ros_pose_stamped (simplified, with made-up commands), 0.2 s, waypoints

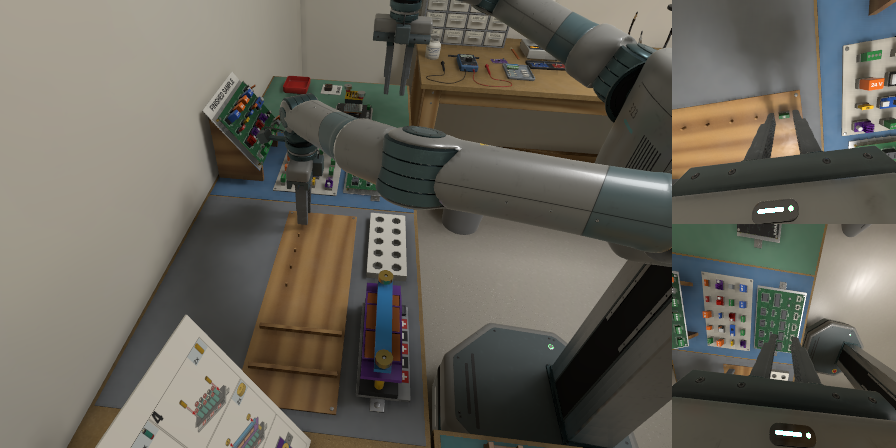R 557 -318 234, 1 1 -100, -100 -7 -1, 28. L 728 -39 25, 0 0 -100, 6 -100 0, 33. Base. Camera 539 695 669, 11 -74 -67, -98 -17 3
right_pose: {position: {x: 0.5572, y: -0.3178, z: 0.2342}, orientation: {x: -0.730, y: 0.684, z: 0.000, w: 0.004}}
right_gripper: {position: 0.0278}
left_pose: {position: {x: 0.7277, y: -0.0392, z: 0.0250}, orientation: {x: -1.000, y: -0.031, z: 0.001, w: 0.002}}
left_gripper: {position: 0.0329}
base: {forward: 0.0000, left: 0.0000, turn_left: 0.000}

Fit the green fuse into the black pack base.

right_pose: {position: {x: 0.5570, y: -0.3176, z: 0.2344}, orientation: {x: -0.730, y: 0.684, z: 0.000, w: 0.004}}
left_pose: {position: {x: 0.7281, y: -0.0396, z: 0.0231}, orientation: {x: -1.000, y: -0.031, z: 0.000, w: 0.002}}
base: {forward: 0.0002, left: 0.0000, turn_left: 0.000}
